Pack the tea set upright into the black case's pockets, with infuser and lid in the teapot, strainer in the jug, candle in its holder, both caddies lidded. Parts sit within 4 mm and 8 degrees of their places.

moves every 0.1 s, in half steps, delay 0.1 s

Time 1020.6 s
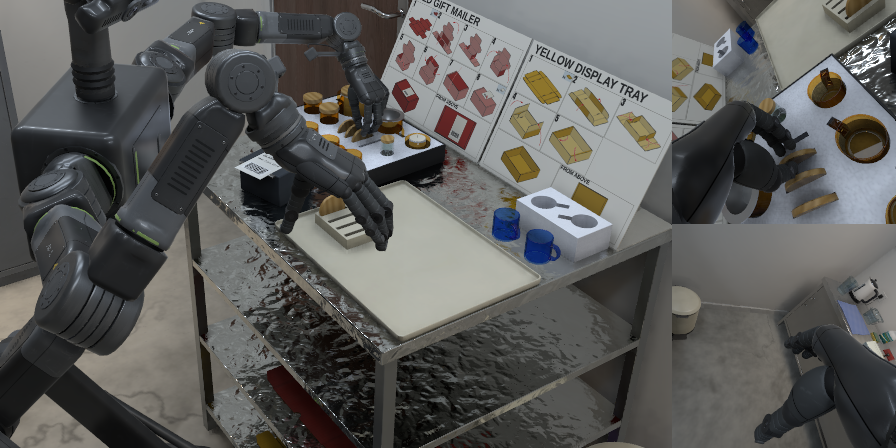C532 R499654495500600499599500487096t515488623i521606624m504606625r487607622l472604602e430661465 L516739737499600501441498580012t514467625i524440626m506440625r490459560l478460554e435679731

L484458443r500500504l500500503
L478466409500502500500
L472478393500504500500r500500502l500500502
L471486387r500500502
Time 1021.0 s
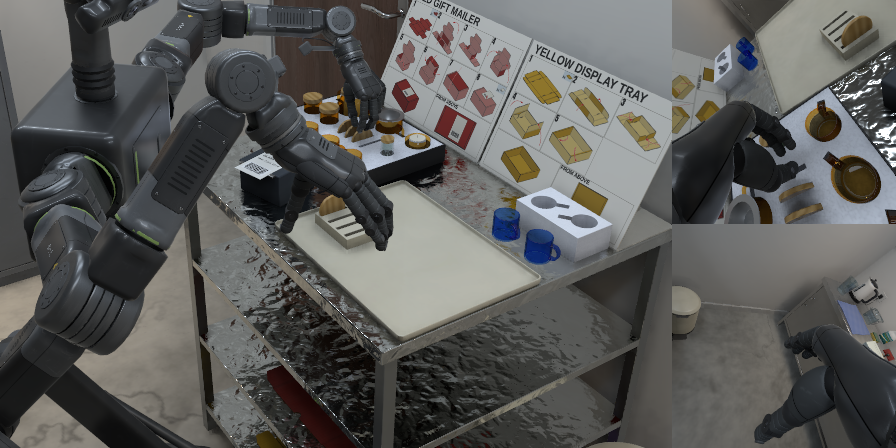C532 R499654495500600499599500487096t515488623i521606624m504606625r487607622l472604602e430661465 L512731721499600502442498581012t515467625i524439626m506440625r490460565l478460558e426673733

L473492387498502500500
L473496387498504500500l501501501
L473498387
L473500389498504498500
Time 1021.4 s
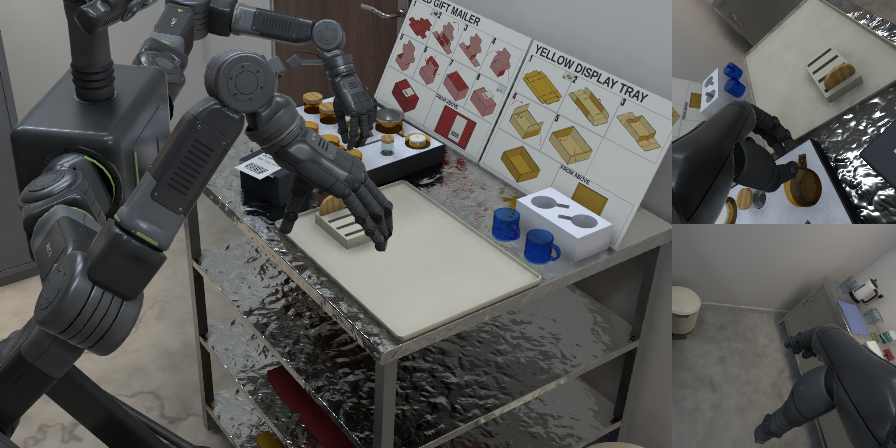C532 R499654495500600499599500487096t515488623i521606624m504606625r487607622l472604602e430661465 L506731696499600501444498583012t515467625i524439626m506440625r490460566l479460559e422671733

L473500389
L471500389498502500500
L473506389498504500500
L474514397
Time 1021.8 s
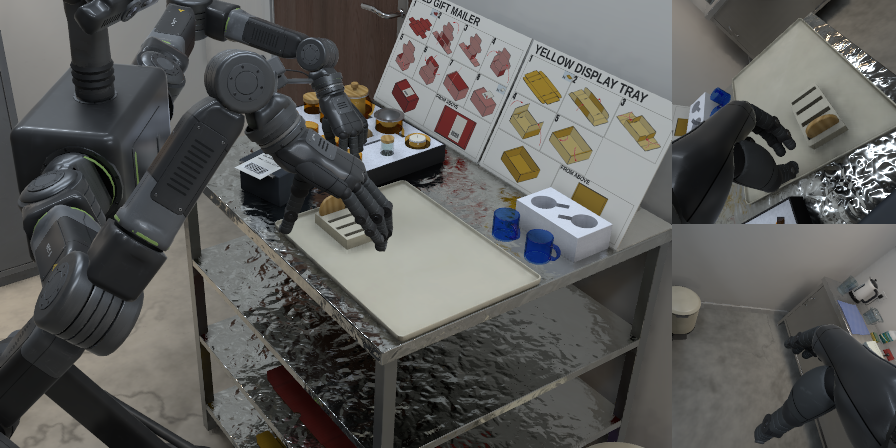C532 R499654495500600500599500487096t515488623i521606624m504606625r487607622l472604602e430661465 L501731673500600501446499584012t515467625i524439626m506440625r490460566l479461559e424672733

L483528429
L491536466
L496528490
L498510498
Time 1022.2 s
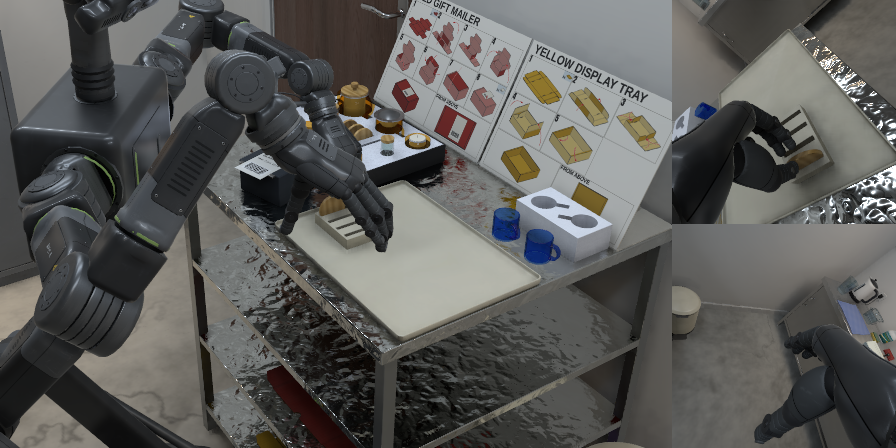C532 R499654495500600500599500487096t515488623i521606624m504606625r487607622l472604602e430661465 L498737663500600501446499584012t515467625i524439626m506440625r490460566l479461559e428675733

L500500500
hold
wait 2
L502500502
hold
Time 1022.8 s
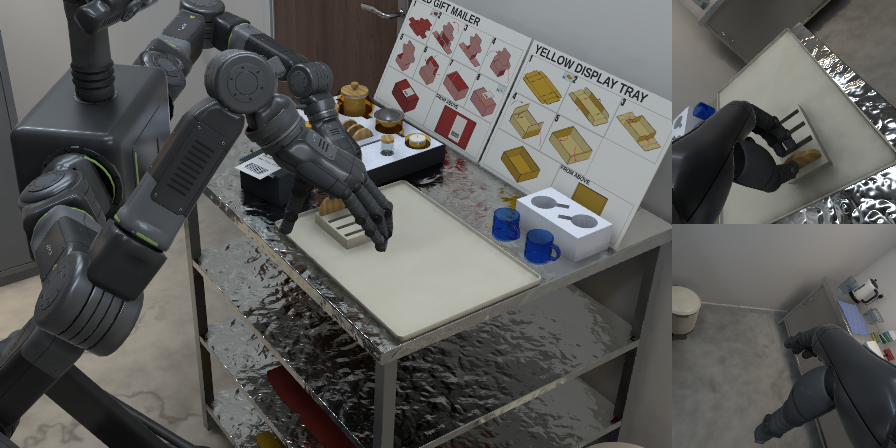C532 R499654495500600500599500487096t515488623i521606624m504606625r487607622l472604602e430661465 L498738663500600500446500584012t515467625i524439626m506440625r490460566l479461559e429675733

hold
hold
L500512500t500494500i500507500m500505500
L500524498
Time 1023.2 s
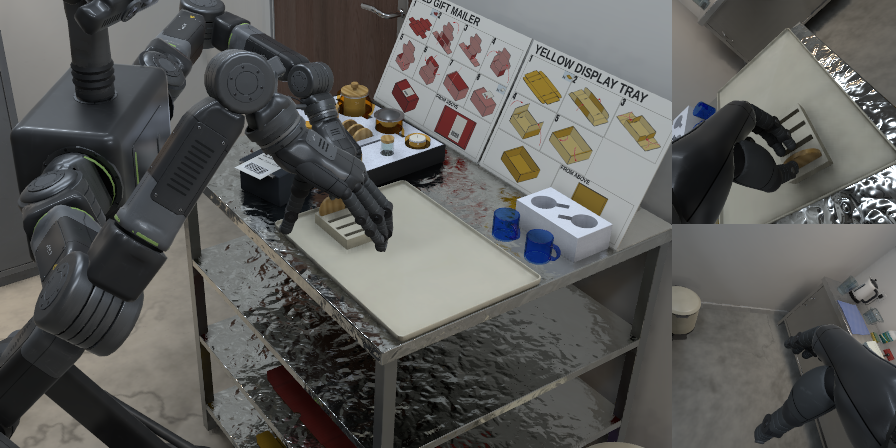C532 R499654495500600500599500487096t515488623i521606624m504606625r487607622l472604602e430661465 L498739663500600500446500584011t515466625i524440626m506441625r490460566l479461559e429675733

L500520498t500494500i500507499m500505500
Lt500499500
Lt500494498i499504499m500502499r500500499
Lt501490496i499505498m500502498r500500497l500500497
